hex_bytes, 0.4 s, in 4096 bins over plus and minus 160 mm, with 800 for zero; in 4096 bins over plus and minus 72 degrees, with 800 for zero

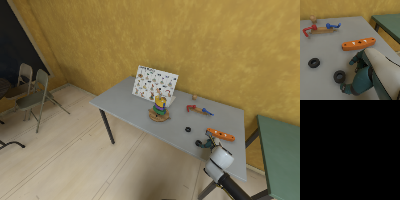R 344 665 403, -29 82 50, 87 0 50, 37, tips 15 11 124, 15 82 126, 6 43 73, -10 40 65, -21 39 59. Base. Camera 722, 0 62 78, 100 0 0

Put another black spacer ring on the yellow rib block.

809804A1D800800800A667FF8287FE8007E280180080080080080080080080080E800800800
